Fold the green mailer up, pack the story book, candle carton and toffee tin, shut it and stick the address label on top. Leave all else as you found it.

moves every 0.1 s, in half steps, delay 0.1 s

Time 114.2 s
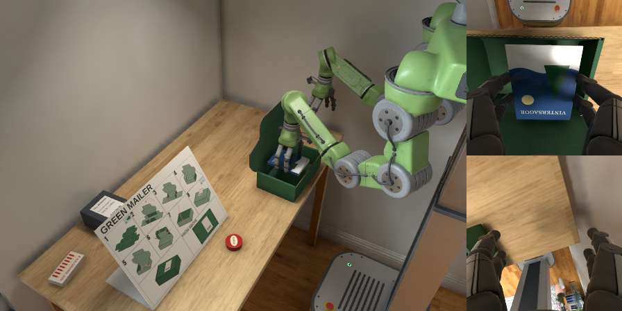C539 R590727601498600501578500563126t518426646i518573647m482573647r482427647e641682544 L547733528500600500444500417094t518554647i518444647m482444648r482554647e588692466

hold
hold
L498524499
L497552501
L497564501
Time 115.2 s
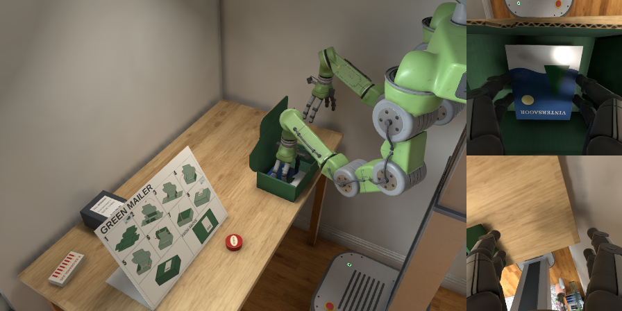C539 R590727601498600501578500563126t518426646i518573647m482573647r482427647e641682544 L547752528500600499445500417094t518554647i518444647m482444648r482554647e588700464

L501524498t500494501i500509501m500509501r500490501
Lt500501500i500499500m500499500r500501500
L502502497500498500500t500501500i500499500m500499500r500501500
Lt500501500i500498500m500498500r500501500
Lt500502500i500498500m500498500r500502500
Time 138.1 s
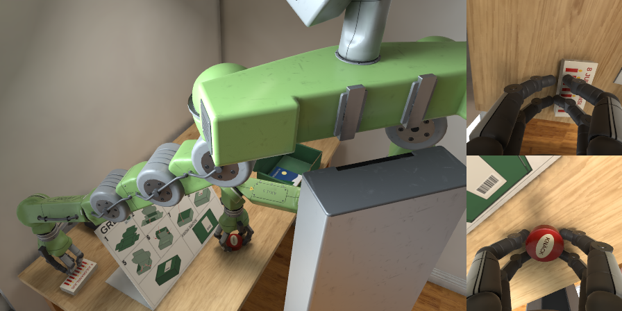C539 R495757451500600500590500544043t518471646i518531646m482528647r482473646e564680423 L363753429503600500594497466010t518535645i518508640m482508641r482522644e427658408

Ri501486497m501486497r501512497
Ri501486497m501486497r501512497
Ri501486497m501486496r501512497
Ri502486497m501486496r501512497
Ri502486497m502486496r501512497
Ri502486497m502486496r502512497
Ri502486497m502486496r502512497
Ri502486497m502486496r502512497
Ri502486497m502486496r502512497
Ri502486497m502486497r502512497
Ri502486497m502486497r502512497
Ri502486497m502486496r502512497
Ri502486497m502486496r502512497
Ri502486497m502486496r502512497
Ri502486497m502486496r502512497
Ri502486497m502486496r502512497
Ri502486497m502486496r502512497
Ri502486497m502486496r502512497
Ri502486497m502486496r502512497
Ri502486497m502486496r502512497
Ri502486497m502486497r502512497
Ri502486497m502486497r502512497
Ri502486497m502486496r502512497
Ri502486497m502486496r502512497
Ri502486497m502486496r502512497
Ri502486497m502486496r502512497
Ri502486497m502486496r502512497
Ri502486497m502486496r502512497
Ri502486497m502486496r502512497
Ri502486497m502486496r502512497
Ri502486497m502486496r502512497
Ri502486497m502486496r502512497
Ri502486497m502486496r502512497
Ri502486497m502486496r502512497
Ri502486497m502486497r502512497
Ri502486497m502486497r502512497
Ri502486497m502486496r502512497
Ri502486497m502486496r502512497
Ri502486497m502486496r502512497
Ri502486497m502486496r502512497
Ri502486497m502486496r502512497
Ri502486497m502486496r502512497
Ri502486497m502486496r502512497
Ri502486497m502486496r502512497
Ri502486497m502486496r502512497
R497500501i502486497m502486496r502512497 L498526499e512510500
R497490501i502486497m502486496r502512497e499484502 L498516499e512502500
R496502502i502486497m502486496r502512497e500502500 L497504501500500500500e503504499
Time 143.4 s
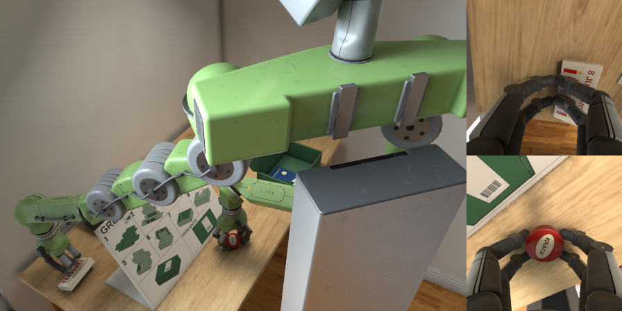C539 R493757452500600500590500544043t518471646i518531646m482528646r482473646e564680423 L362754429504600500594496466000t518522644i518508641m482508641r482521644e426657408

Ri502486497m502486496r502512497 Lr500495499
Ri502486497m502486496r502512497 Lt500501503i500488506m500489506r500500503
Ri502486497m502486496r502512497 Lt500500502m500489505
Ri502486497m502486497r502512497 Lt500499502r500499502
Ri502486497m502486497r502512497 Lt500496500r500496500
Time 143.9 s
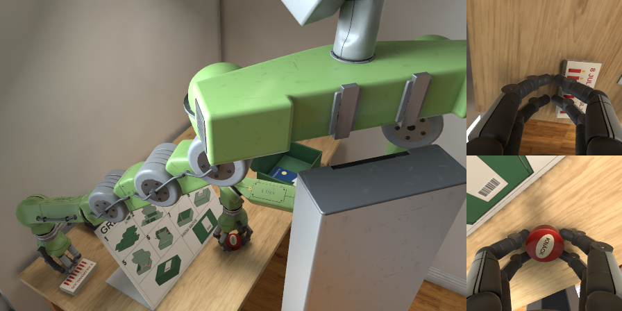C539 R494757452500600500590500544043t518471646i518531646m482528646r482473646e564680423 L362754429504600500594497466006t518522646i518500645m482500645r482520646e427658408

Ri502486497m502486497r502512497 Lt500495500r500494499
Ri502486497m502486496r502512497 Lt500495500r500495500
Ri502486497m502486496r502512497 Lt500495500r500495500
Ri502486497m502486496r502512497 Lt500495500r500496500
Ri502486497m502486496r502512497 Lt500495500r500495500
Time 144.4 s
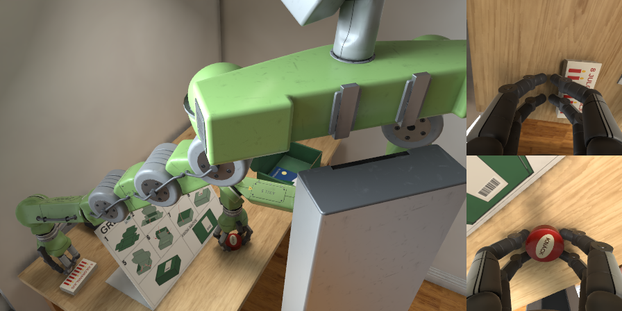C539 R494757452500600500590500544043t518471646i518531646m482528646r482473646e564680423 L362754429504600500594497466003t518515647i518496647m482496646r482514647e427658408

Ri502486497m502486496r502512497 Lt500499500i500492500m500491500r500499500
Ri502486497m502486496r502512497 L507480497t501506500i500486500m500486500r500506500
Ri502486497m502486497r502512497 L510460495499500497500t501512500i500482500m500482500r500512500
Ri502486497m502486497r502512497 L530458486495502490500t500516500i500481500m500481500r500517500
Ri502486497m502486496r502512497 L549470477491506485500t500517500i500481500m500481500r500518500
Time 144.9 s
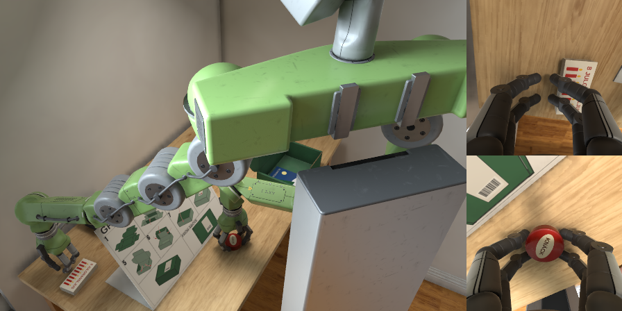C539 R494757452500600500590500544043t518471646i518531646m482528646r482473646e564680423 L362751429504600500594496466017t519517647i518485647m482485646r482516647e430663407

Ri502486497m502486496r502512497 L562486471488508478500t500517500i500481500m500481500r500519500
Ri502486497m502486496r502512497 L560492470488508478500t500514500i500485500m500485500r500515500
Ri502486497m502486496r502512497 L542494480491506485500
Ri502486497m502486496r502512497 L521498490495502492500
Ri502486497m502486497r502512497 Lt500501500
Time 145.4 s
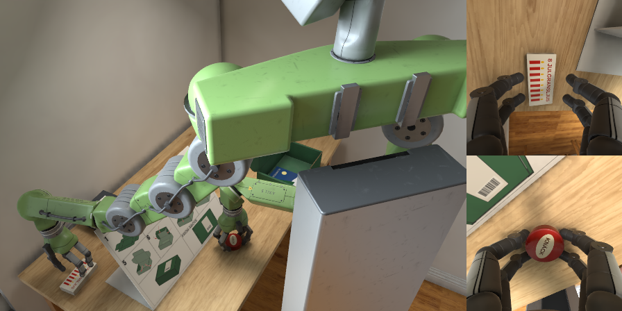C539 R494757452500600500590500544043t518471646i518531646m482528646r482473646e564680423 L375746423518598492590480462065t519541647i518460647m482460647r482540647e435668406

Ri502486497m502486497r502512497
Ri502486497m502486496r502512497
Ri502486497m502486496r502512497
Ri502486497m502486496r502512497
Ri502486497m502486496r502512497
Ri502486497m502486497r502512497 L506496499
Ri502486497m502486497r502512497 L508496498
Ri502486497m502486496r502512497
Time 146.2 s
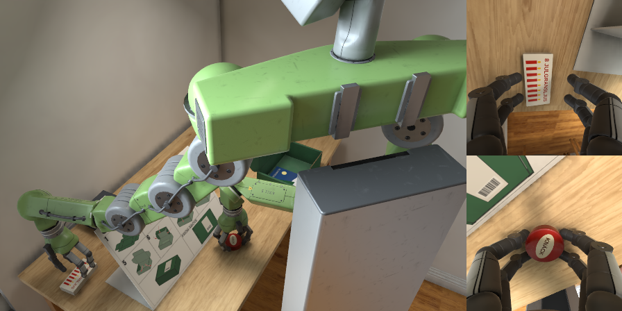C539 R494757452500600500590500544043t518471646i518531646m482528646r482473646e564680423 L375746423520598491590478462068t519542647i518459647m482459646r482542647e435668406

Ri502486497m502486496r502512497
Ri502486497m502486496r502512497
Ri502486497m502486497r502512497
R501498498i502486497m502486497r502512497
R502490497i502486497m502486496r502512497e497490501 L504488498e498492499
R502478497i502486497m502486496r502512497e497476501 L504474498e498480499
R503470499i502486497m502486496r502512497e497468501 L501468498e497470501
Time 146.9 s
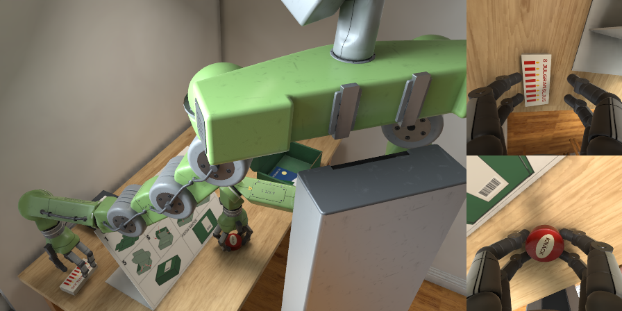C539 R494756452500600500590500544043t518471646i518531646m482528646r482473646e564679423 L376746423520598491590478462068t519542647i518459647m482458646r482542647e436668406

R503474499i502486497m502486496r502512497e497474501 L504474498e497472501
Ri502486497m502486496r502512497
Ri502486497m502486497r502512497
Ri502486497m502486497r502512497
Ri502485497m502486496r502512497
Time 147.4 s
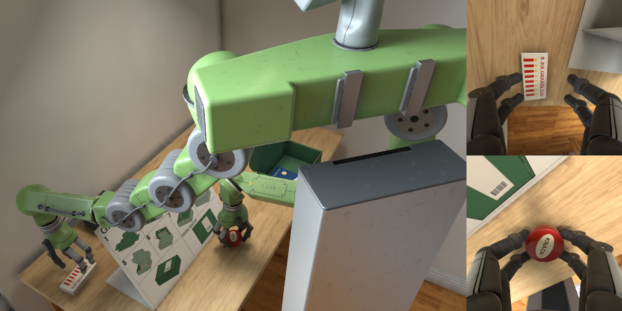C539 R494752452500600500590500544043t518471646i518531646m482528646r482473646e564675423 L376741423520598491590478462068t519542647i518459647m482458646r482542647e436664406

Rt499510498i502486497m502486496r502512497
Ri502485497m502486496r502512497 L501504498t500499500m500501500r500499500
Ri502485497m502486496r502512497 L495524497503500502500
Ri502486497m502486497r502512497 L492542495504500505500
Ri502486497m502487497r502512497 L494550494504500505500
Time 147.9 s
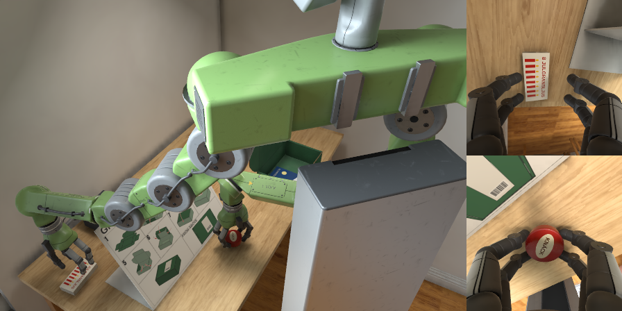C539 R494752452500600500590500544043t518471647i518530646m482528646r482473646e564675423 L375743423519598492590479462067t519541647i518459647m482459646r482541647e435663406

Ri502486497m502487497r502512497 L496548495503500507500
Ri502486497m502486497r502512497 L499542497503500509500
Ri502486497m502486497r502512497 L504532498
Ri502486496m502486496r502512497 L504516498
Ri502486496m502486496r502512497 Li500501500
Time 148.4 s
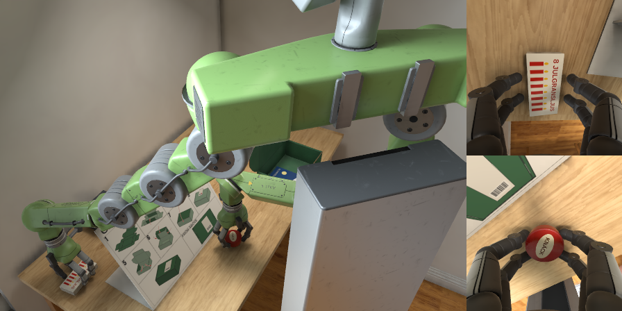C539 R494752452500600500590500544043t518471647i518530646m482528646r482473646e564675423 L374755422515599494591484462067t519541647i518459647m482459646r482541647e432661406

Ri502486496m502486496r502512497 L507500497502500501500i500499500m500499500
Ri502486497m502487497r502512497 Lt500496500i500504500m500504500r500496500
Ri502486497m502487497r502512497 Lt500495500i500505500m500505500r500495500
Ri502486497m502487497r502512497 Lt500495500r500495500
Ri502486497m502487497r502512497 Lt500495500i500505500m500505500r500495500
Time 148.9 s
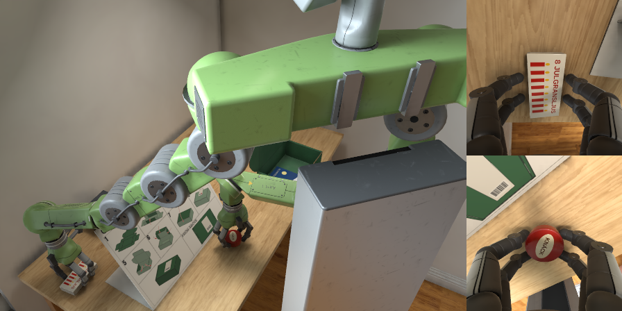C539 R494752452500600500590500544043t518471647i518530646m482528646r482473646e564675423 L373756422513599495591486462060t519538647i518462646m482462646r482538647e433661405

Ri502486497m502487497r502512497 Lt500495500i500505500m500505500r500495500
Ri502486497m502487497r502512497 Lt500495500i500505500m500505500r500495500
Ri502486497m502486497r502512497 L504498498t500495500i500505500m500505500r500495500
Ri502486497m502486497r502512497 Lt500498500i500502500m500502500r500498500
Ri502486497m502486497r502512497 Lt500495499i500507499m500507499r500493498
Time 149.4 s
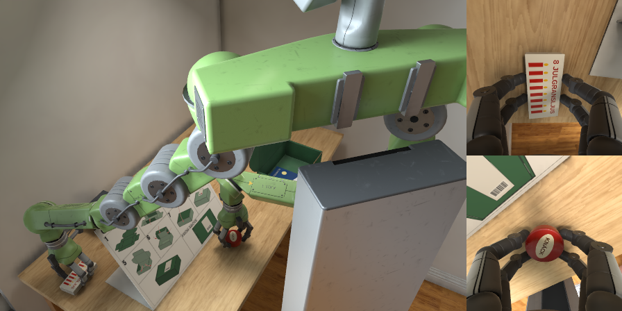C539 R494752452500600500590500544043t518471647i518530646m482528646r482473646e564675423 L374756422513599495591486461050t519532647i518467646m482467646r482533647e433661405

Ri502486497m502486497r502512497 Lt500491498i500512498m500512498r500487497
Ri502486497m502486496r502512497 Lt500490497i500515497m500514497r500486497
Ri502486497m502486496r502512497
Ri502486497m502486496r502512497 Lt500491498
Ri502486497m502487497r502512497
Ri502486497m502487497r502512497
R501486498i502486497m502487497r502512497 L503490499
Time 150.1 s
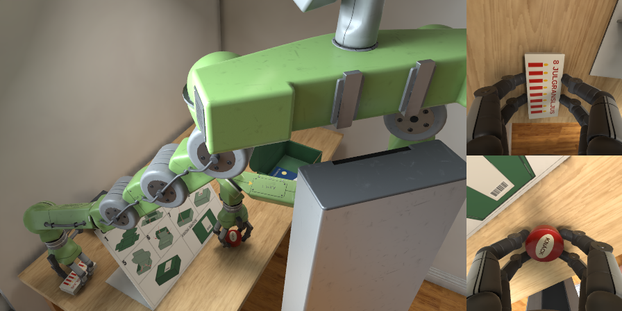C539 R494752452500600500590500544043t518471647i518530646m482528646r482473646e564675423 L374756422513599495591486461048t519531646i518468646m482468646r482531646e433661405

R501452498i502486497m502487497r502512497 L499472502
R503420499i502486497m502486496r502512497 L491448506
R508400503500502500500i502486497m502486496r502512497 L487428508
R518396512500510500500i502486497m502487497r502512497 L486416510501500503500
R538406530500520500500i502486497m502487497r502512497 L482402512503502507500
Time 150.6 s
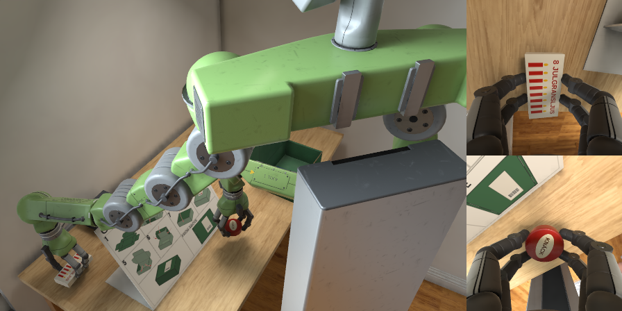C539 R494736452499600500590501543043t518471647i518530646m482528646r482473646e566672422 L371745423513599495591486461048t519531646i518468646m482468646r482531646e435663405

R559426545499532497500i502486497m502487497r502512497 L483390515503504509500
R574448558499540497500i502486497m502487496r502512497 L487384516502512511500
R582464568499546497500i502486497m502486496r502512497 L493384515501524513500
R586472570500548500500i502486497m502486497r502512497 L500382514500538514500
R586474570500548500500i502486497m502487497r502512497 L506382516500550514500
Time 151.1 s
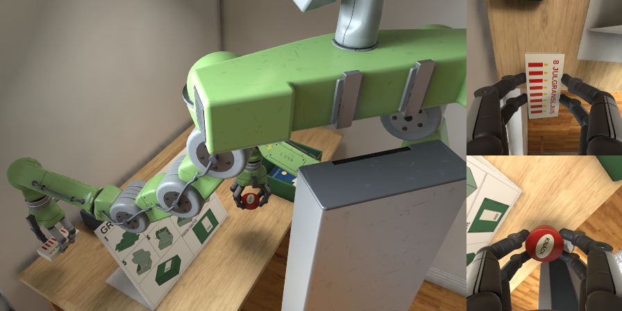C539 R510721466499600500599501513043t518471647i518530646m482528646r482473646e573668422 L367718427502600496587496450048t519531646i518468646m482468646r482531646e439665406

R587474568501548498500i502486497m502487497r502512497 L511382517497556515500
R587474568499548497500i502486497m502486497r502512497 L516388523497560515500
R587474568499548497500i502486497m502486497r502512497 L524394532497564515500
R586474570501548498500i502486497m502486497r502512497 L537408546496568514500
R586476570501548498500i502486497m502486496r502512497 L551426562493568510500
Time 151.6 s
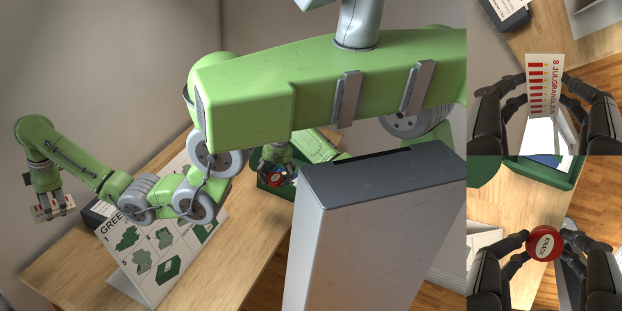C539 R531714483499600500596501471043t518471647i518530646m482528646r482473646e579666424 L371690434486599498551506414048t519531646i518468646m482468646r482531646e443661408

R586474570501548498500i502486497m502486496r502512497 L564448575492566509500
R586474570501548498500i502486497m502486496r502512497 L570470583492562505500
R586474570501548498500i502486497m502487497r502512497 L575484587491558503500
R586474570501548498500i502486497m502487497r502512497 L575492587492556502500
R585474567501546498500i502486497m502487497r502512497 L575494587493554503500
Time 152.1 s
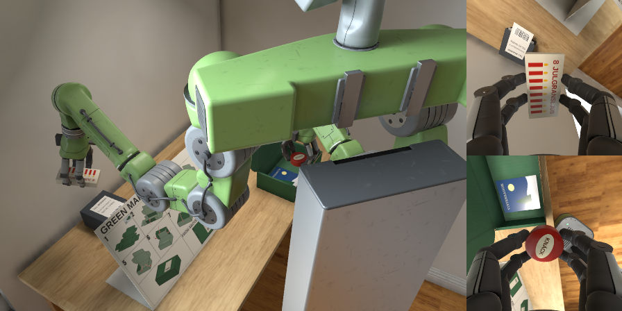C539 R553708502500600500575500434043t518471647i518530646m482528646r482473646e580664431 L387680455480598501497500400048t519531646i518468646m482468646r482531646e453657414

R585474567501546498500i502486497m502487496r502512497 L576494588493554503500
R585474567501546498500i502486497m502487496r502512497 L576494588492554502500
R585472567500548500500i502486497m502487497r502512497 L576496588492554502500
R580474564500546500500i502486497m502487497r502512497 L575494590493554503500
R569478555501540498500i502486497m501487497r502512497 L575494590494554501500
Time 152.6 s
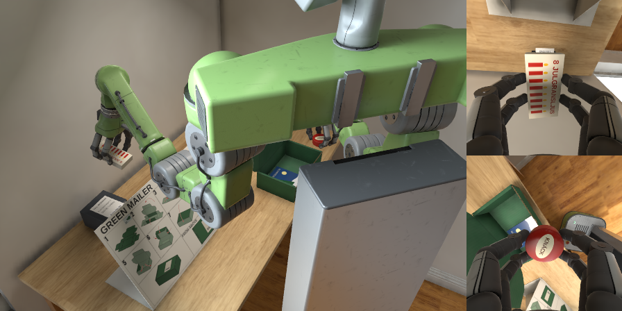C539 R574701520500600499541500409043t518471647i518530646m482528646r482473646e583659445 L406679478479598504451492413048t519531646i518468646m482468646r482531646e462655423

R552482541501528498500i501486497m501486497r501512497 L575494587494552501500
R527490520503514499500i501486497m501486497r501512497 L573496586492552502500
R508496503i501486497m501486497r501512497 L573494586493554503500
Ri501486497m501486497r501512497 L573492586493554503500
Ri501486497m501486496r501512497 L571494582494552501500
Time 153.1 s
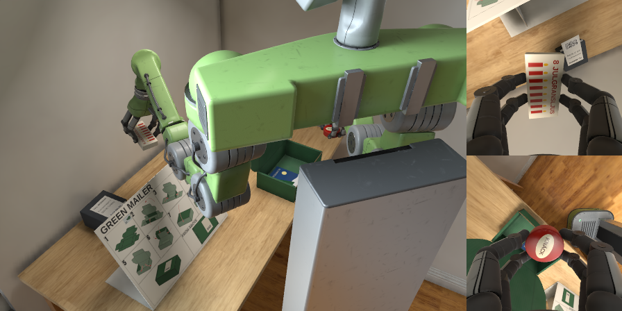C539 R583699527500600500525500403043t518471647i518530646m482528646r482473646e586657453 L425679502479598507417486446048t519531646i518468646m482468646r482531646e468652434

R499498497500500500500i501486497m501486496r501512497 L563494572494546501500
R501498498i501486497m501486496r501512497 L548496555497534501500
Ri501486497m501487497r501512497 L525496528499518502500
Ri501486497m501487497r501512497 L508496505
Ri501486497m501487497r501512497
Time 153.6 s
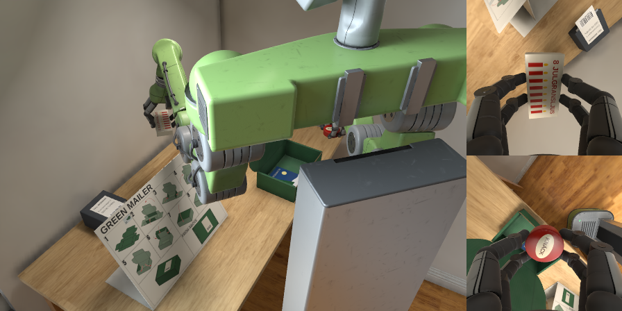C539 R583699528500600500526500403043t518471647i518530646m482528646r482473646e586656453 L436678516480598508405483474048t519531646i518468646m482468646r482531646e473647444

Ri501486497m501487497r501512497 Le502472487
Ri501486497m501487497r501512497
Ri501486497m501487497r501512497 L499500497
Ri501486497m501487496r501512497
Ri501486497m501487496r501512497
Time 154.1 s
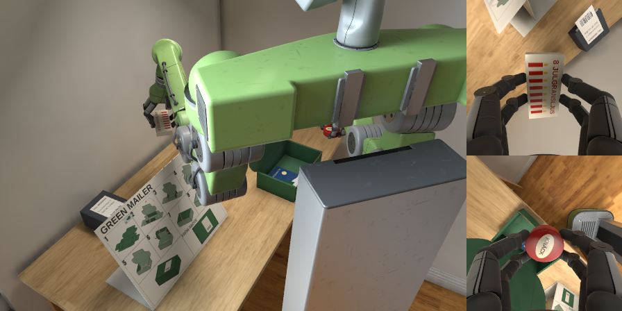C539 R583699527500600500526500403043t518471647i518530646m482528646r482473646e586656453 L436678516480598509405483473048t519531646i518468646m482468646r482531646e473647443

Ri501486497m501487497r501512497
R503496495i501486497m501487497r501512497 L499498494
Ri501486497m501487497r501512497
R503496495i501486497m501486497r501512497 L498498496
Ri501486497m501486497r501512497
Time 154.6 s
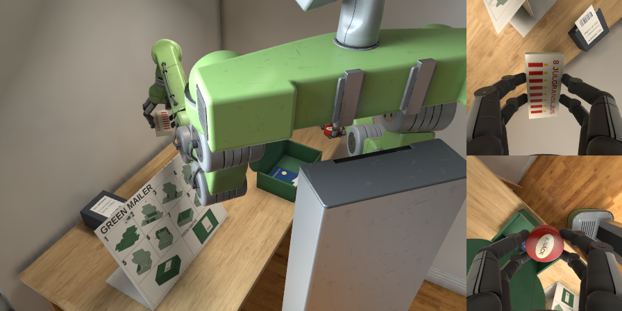C539 R583699527500600500526500403043t518471647i518530646m482528646r482473646e586656452 L436678516480598509405483473048t519531646i518468646m482468646r482531646e473647443

Ri501486497m501486497r501512497
Ri501486497m501487497r501512497
Ri501486497m501487497r501512497 B500499501
Ri501486497m501486497r501512497 B499495504
Ri501486497m501486496r501512497 B499489508
Ri501486497m501486496r501512497 B498482513
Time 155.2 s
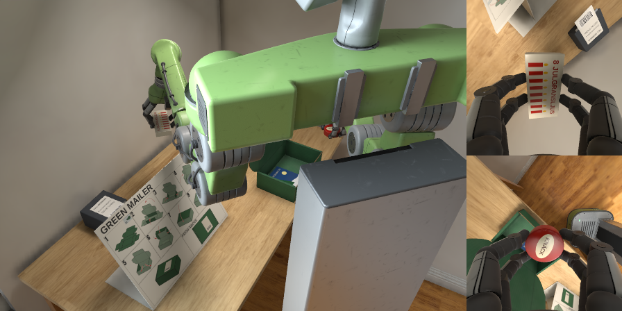C539 R583698527500600500526500403043t518471647i518530646m482528646r482473646e587656452 L436678515480598509405483473048t519531646i518468646m482468646r482531646e473647443

Ri501486497m501487496r501512497 B498475517
Ri501486497m501487497r501512497 B497469522
B497463526
B496458531
B496452534
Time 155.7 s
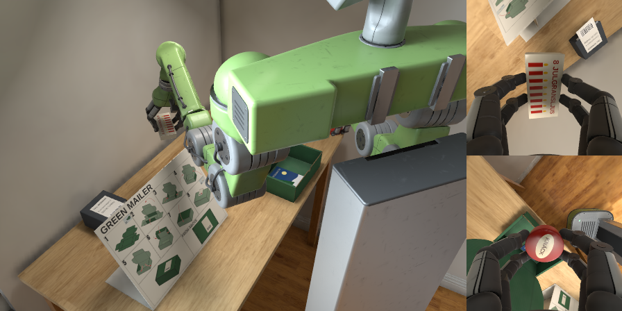C539 R587698532500600500532500405043t518471647i518530646m482528646r482473646e595656457 L440678510480598507407483467048t519531646i518468646m482468646r482531646e482647440

B496448538
B496444540
B496441543
R503500499 B496437545
B496434547
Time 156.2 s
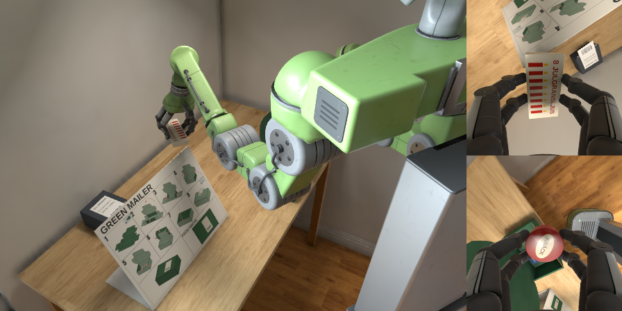C539 R592698541500600500545500411043t518471647i518530646m482528646r482473646e611656469 L450678500479598504413483454048t519531646i518468646m482468646r482531646e501647437

B496432548
B496431550
B496431550
B495431550
B495432549
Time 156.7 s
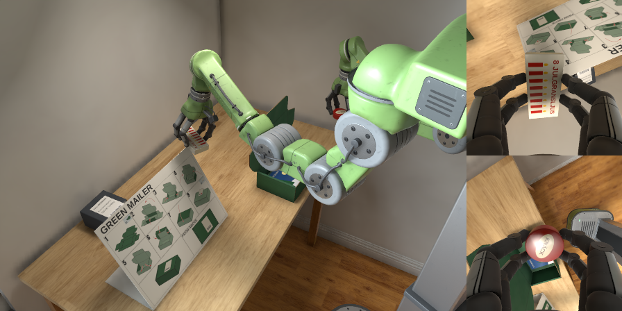C539 R598699556500600500560500420043t518471647i518530646m482528646r482473646e628656488 L465678490478598501422483440048t519531646i518468646m482468646r482531646e526647437

B496433548
B496435547
B496438545
B496441543
B496444540
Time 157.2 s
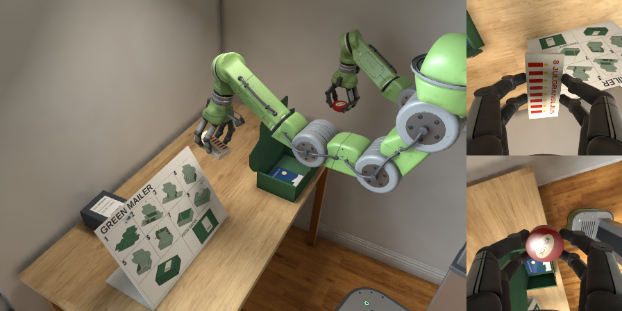C539 R601699570500600500572500431043t518471647i518530646m482528646r482473646e642656508 L481678483478598497433483427048t519531646i518468646m482468646r482531646e550647440

B496449537
Le503488495 B496454533
B497459530
B497464526
B497470522
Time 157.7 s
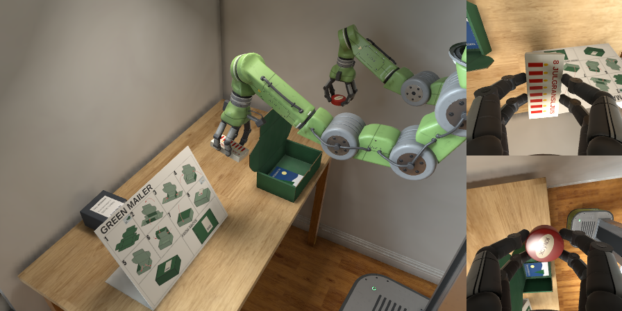C539 R601699581500600500581500441043t518471647i518530646m482528646r482473646e650656525 L494678480479598494443483420048t519531646i518468646m482468646r482531646e568646446

B498477517
B499483512
B499489507
hold
hold
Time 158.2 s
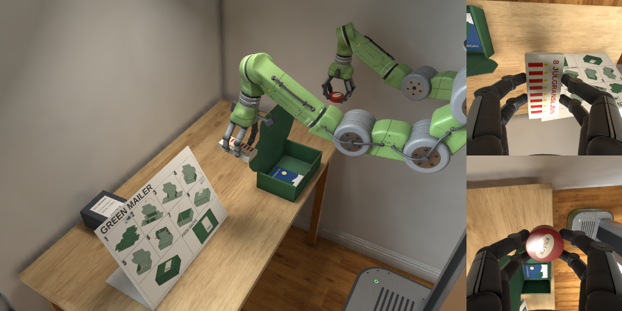C539 R601699586500600500584500446043t518471647i518530646m482528646r482473646e653656532 L499678479479598493448483417048t519531646i518468646m482468646r482531646e575646449

hold
hold
hold
hold
hold
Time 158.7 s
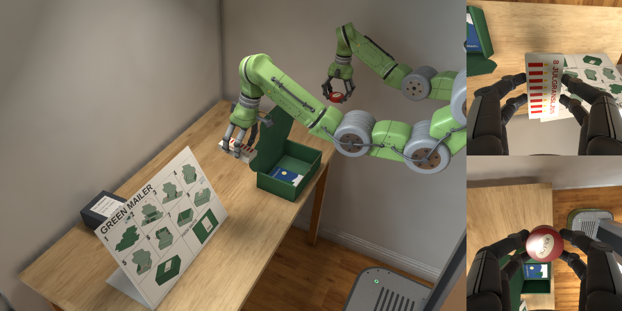C539 R600698585500600500584500446043t518471647i518530646m482528646r482473646e653656532 L499678478479598493448483416048t519531646i518468646m482468646r482531646e575646449

R503502499 L503502499
R501512498e496514502 L502512497e497514501
R502526497e496530502 L502526497e497528501
R502542497e499542502 L502542497e497542501
R501552498e499548502 L501550498e499548502
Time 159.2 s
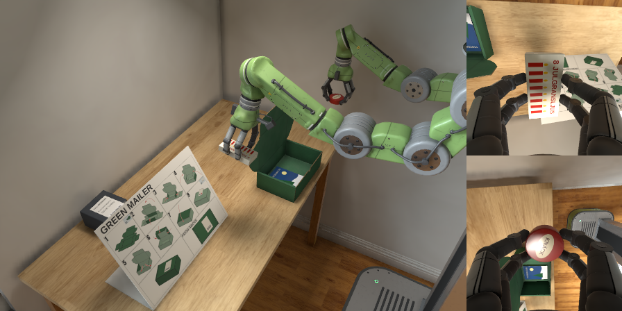C539 R601702586500600500584500446043t518471647i518530646m482528646r482473646e653659532 L499681478479598493448483416048t519531646i518468646m482468646r482531646e575649449

R501552498e498550503 L503552499e499550502
R503548499e496548502 L503548499e499548502
R503544499e498546503 L503544499e497546501
R503542499e498546503 L503542499e496544502
R501542498e496546502 L503542499e496544502
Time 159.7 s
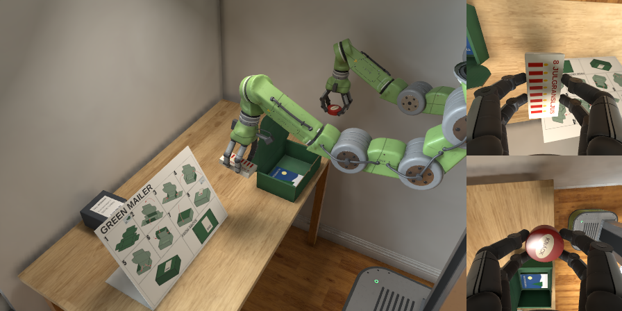C539 R601715586500600500584500446043t518471647i518530646m482528646r482473646e653672532 L499694478479598493448483416048t519531646i518468646m482468646r482531646e576662449

R501546498e496546502 L501544498e497546501
R501546498e499546502 L502546497e497546501
R503544499e499546502 L502542497e497544501
R503536499e498542503 L503536499e496540502
R503526499e496534502 L503526499e495534504
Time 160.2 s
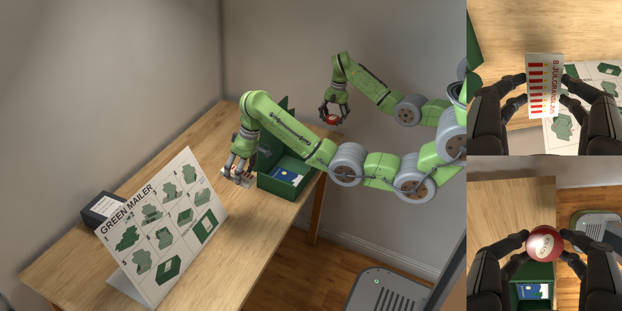C539 R601727586500600500584500446043t518471647i518530646m482528646r482473646e653684532 L499706478479598493448483416048t519531646i518468646m482468646r482531646e576674449

R501512498 L503512499
hold
hold
hold
hold
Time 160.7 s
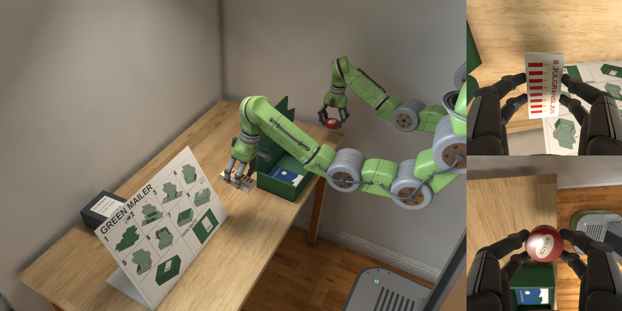C539 R601730586500600500584500446043t518471647i518530646m482528646r482473646e653688533 L499710478479598493448483416048t519531646i518468646m482468646r482531646e575678449

L534508503
L567516508499500497500
L591524514499500494500
L600524519497500493500
L601528528497500493500
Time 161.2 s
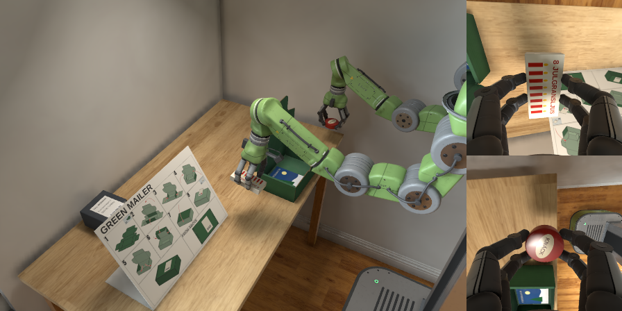C539 R601731586500600500584500446043t518471647i518530646m482528646r482473646e653688533 L510713480481598493448483416048t519531646i518468646m482468646r482531646e583682448

L596530536497500493500
L588534545497500493500
L583534556495502492500
L571536567497502491500
L560536577498500492500
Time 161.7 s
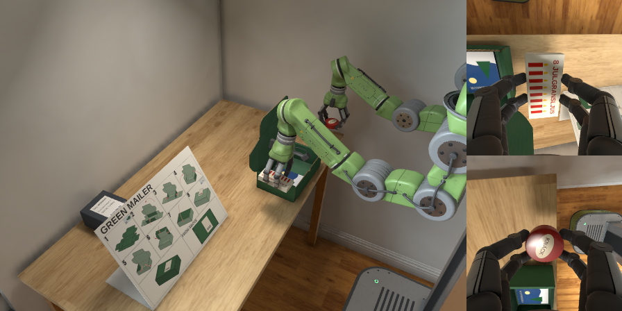C539 R601731586500600500584500446043t518471647i518530646m482528646r482473646e653688533 L533721490485598490446484417048t519531646i518468646m482468646r482531646e596687449

L544534586498500492500
L533532593
L525528597501500496500
L523524596499500497500
L521516585
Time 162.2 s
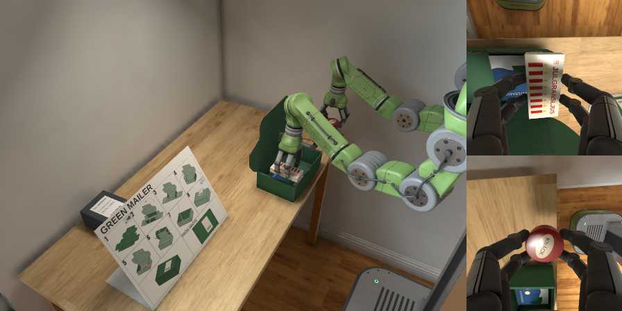C539 R601731586500600500584500446043t518471647i518530646m482528646r482473646e653688533 L544730513491599487445485418048t519531646i518468646m482468646r482531646e596688462

L517512569
L511504538
hold
hold
L499498494
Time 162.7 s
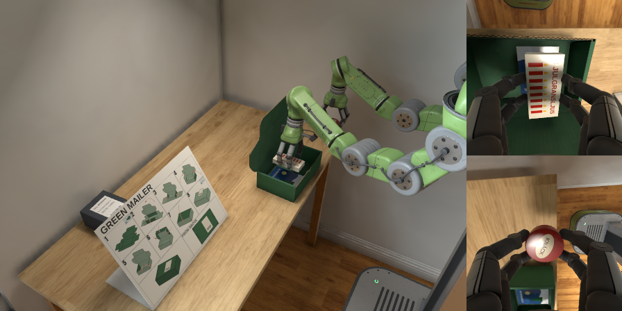C539 R601731586500600500584500446043t518471647i518530646m482528646r482473646e653688532 L548733528492599487445484418048t519531646i518468646m482468646r482531646e594686472

Le500476493
L499498497502500501500
L498510499
L497530501
L497548501
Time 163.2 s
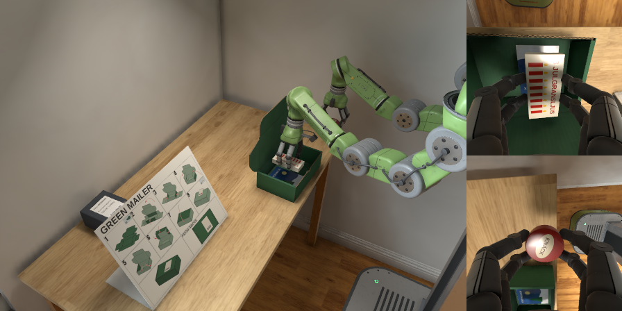C539 R601731586500600500584500446043t518471647i518530646m482528646r482473646e653688533 L547734528491599488445485418048t519531646i518468646m482468646r482531646e594685471

L498550499
L499550497
L501548496
L502544497
L502538497t500492499i500515496m500514497r500488498
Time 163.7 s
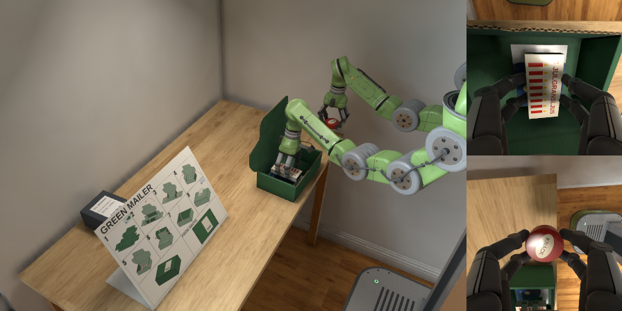C539 R601731586500600500584500446043t518471647i518530646m482528646r482473646e653688533 L547747528491599487445485418048t519531646i518468646m482468646r482531646e595690471

L501526498t500496499i500508498m500507498r500494499
L499512497t500499500i500500501m500500501r500499500
Lt500501500i500498501m500499501r500501500
Lt500501500m500498501r500501500
L502502497t500502500i500497500m500497500r500501500
